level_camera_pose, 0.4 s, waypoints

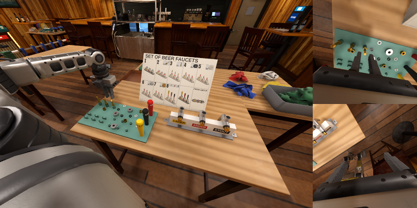R 423 151 35, 0 100 0, 82 0 -57, 110. L -260 356 463, 0 100 0, 96 0 -28, 23. Base. Head 34 42. Camera 461, 0 67 74, 100 0 0
R606538259500600500582500443110 L435589366500600500596500472023 B500500500 E500500

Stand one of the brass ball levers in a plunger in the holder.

L435596365 E499500
